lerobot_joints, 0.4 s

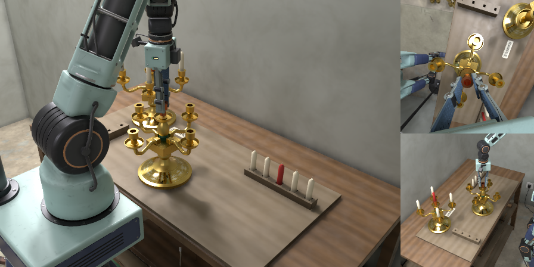R joints 7 28 45 107 -24 54 -72, 433 219 1061, 0 0 -100, 86 51 0, 28. Torso joints 441. Base. Camera -275 -615 1613, 62 60 -51, 70 -71 1
{"j1.pos": 6.9, "j2.pos": 28.4, "j3.pos": 44.6, "j4.pos": 107.3, "j5.pos": -24.1, "j6.pos": 54.2, "j7.pos": -71.9, "grip.pos": 20, "t1.pos": 440.8, "forward.pos": 0.0, "left.pos": 0.0, "turn_left.pos": 0.0}

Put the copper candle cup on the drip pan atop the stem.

{"j1.pos": 2.9, "j2.pos": 27.3, "j3.pos": 39.1, "j4.pos": 107.6, "j5.pos": -21.1, "j6.pos": 52.6, "j7.pos": -53.5, "grip.pos": 14, "t1.pos": 440.8, "forward.pos": 0.1, "left.pos": 0.1, "turn_left.pos": 0.0}
